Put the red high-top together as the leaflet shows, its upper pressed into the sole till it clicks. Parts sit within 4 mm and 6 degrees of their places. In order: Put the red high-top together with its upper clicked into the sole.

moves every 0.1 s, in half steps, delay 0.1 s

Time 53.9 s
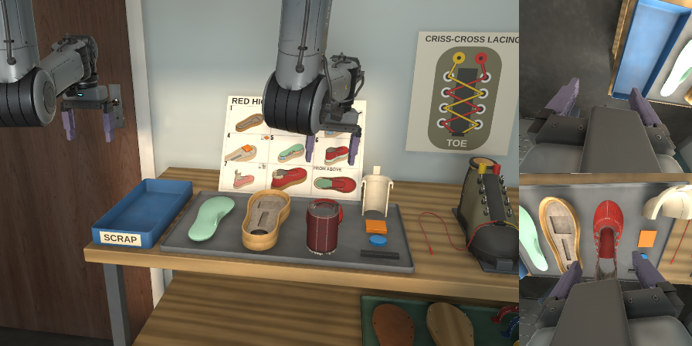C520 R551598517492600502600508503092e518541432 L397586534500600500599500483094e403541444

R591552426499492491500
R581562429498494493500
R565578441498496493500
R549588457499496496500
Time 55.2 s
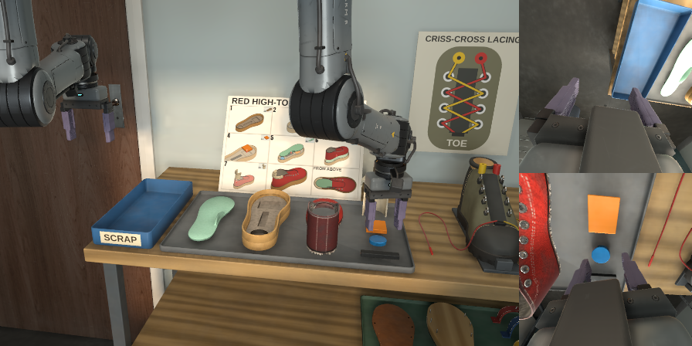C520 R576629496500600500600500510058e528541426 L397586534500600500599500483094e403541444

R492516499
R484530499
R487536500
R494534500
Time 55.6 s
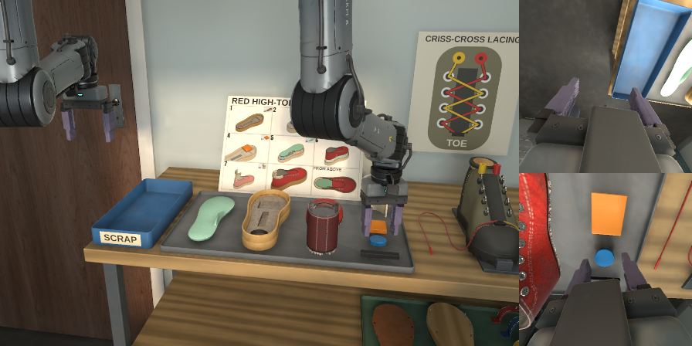C520 R573633496500600500600500510058e529541426 L396586534500600500599500483094e403541444

R500520500
hold
hold
R498500499500500500477
R498500499
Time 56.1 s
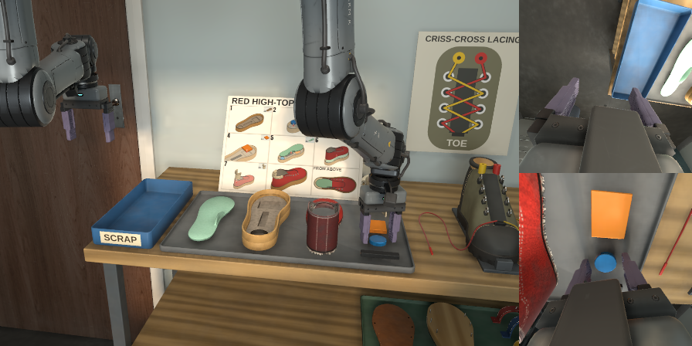C520 R573637496500600500600500510058e530541427 L397586534500600500599500483094e403541444

hold
hold
hold
hold
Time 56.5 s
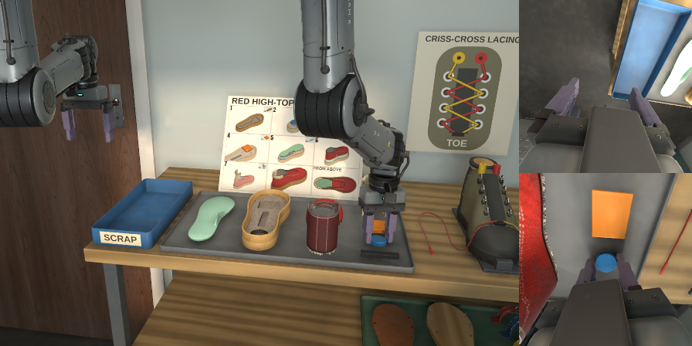C520 R573637496500600500600500510038e530541427 L397586534500600500599500483094e403541444

hold
hold
R497476501500498500500
R491450501500496500500
R473420500500486500500
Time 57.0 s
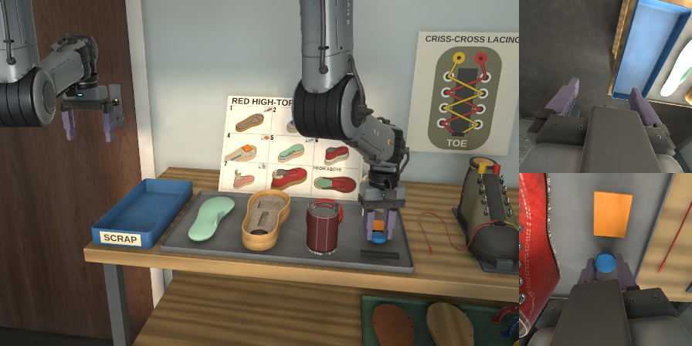C520 R572631496500600500599500511037e528541425 L397586534500600500599500483094e403541444

R453400497500474500500
R429400500500462500500
R410416501500452500500
R391448501498442499500
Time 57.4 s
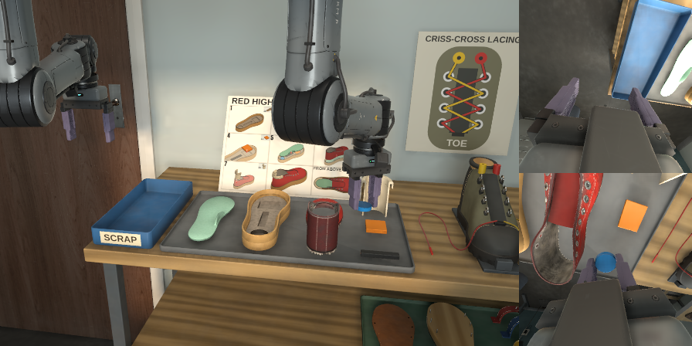C520 R557610496500600501593499538037e520540415 L397586534500600500599500483094e403541444

R379478499497434501500
R372496499499430502500
R368502500499430502500
R374508500500434500500
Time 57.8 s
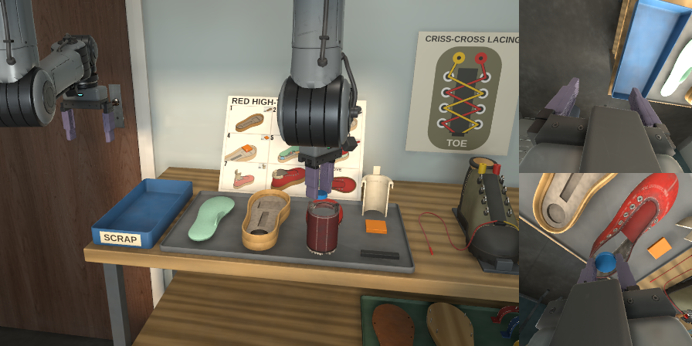C520 R529608496500600500562500578037e524539408 L397586534500600500599500483094e403541444

R382520500500438500500
R399550501499446502500
R415572502499456502500
R444570499499468502500
